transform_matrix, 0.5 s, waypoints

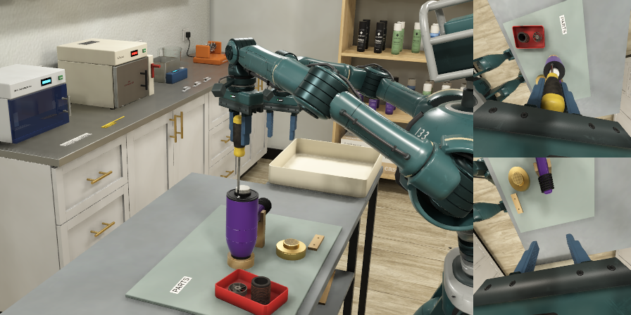R 501 -279 1110, 0 0 -100, 100 -8 0, 55. L 537 23 1184, 0 1 -100, 83 -55 0, 29. Base. Camera 149 1352 1622, 27 -90 -33, -96 -29 2
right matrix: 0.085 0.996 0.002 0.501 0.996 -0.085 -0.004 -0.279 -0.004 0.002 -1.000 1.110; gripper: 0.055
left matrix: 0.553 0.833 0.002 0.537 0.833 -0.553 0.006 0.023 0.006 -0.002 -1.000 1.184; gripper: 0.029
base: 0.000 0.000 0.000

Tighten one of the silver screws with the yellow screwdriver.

right matrix: 0.084 0.996 0.002 0.501 0.996 -0.084 -0.004 -0.279 -0.004 0.003 -1.000 1.111
left matrix: 0.661 0.750 0.001 0.537 0.750 -0.661 0.004 0.023 0.004 -0.002 -1.000 1.175; gripper: 0.001
